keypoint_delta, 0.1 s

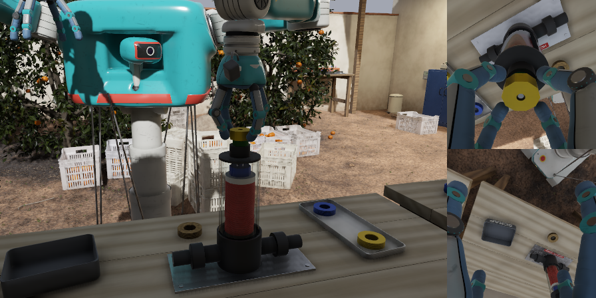R -389 -41 820, 0 100 1, 100 0 -5, 126, tips 0 -73 123, 72 0 123, 0 72 123, -72 0 123. L 29 127 601, -1 100 1, -84 0 -55, 46, tips 0 30 123, 30 0 124, 0 -30 123, -30 0 123. Base. Camera 386, 0 26 97, 100 0 0

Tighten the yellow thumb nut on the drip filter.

R500500500 L500500500500500493500500509t500500500i500500500m500500500r500500500 B500500500
